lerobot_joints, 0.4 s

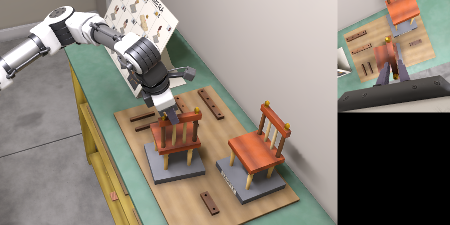R joints -26 101 73 101 -85 -97 -66, 747 -221 255, 34 -3 -94, -17 -99 -2, 23. Torso joints 612. Base. Camera 397 -911 1020, 32 64 -70, 91 -42 2
{"j1.pos": -25.6, "j2.pos": 101.0, "j3.pos": 73.4, "j4.pos": 101.4, "j5.pos": -85.2, "j6.pos": -97.4, "j7.pos": -65.7, "grip.pos": 21, "t1.pos": 611.7, "forward.pos": 0.0, "left.pos": 0.0, "turn_left.pos": 0.0}

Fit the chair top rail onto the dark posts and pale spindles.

{"j1.pos": -26.0, "j2.pos": 104.6, "j3.pos": 67.7, "j4.pos": 102.0, "j5.pos": -90.1, "j6.pos": -102.1, "j7.pos": -67.0, "grip.pos": 21, "t1.pos": 611.2, "forward.pos": 0.0, "left.pos": 0.0, "turn_left.pos": 0.0}
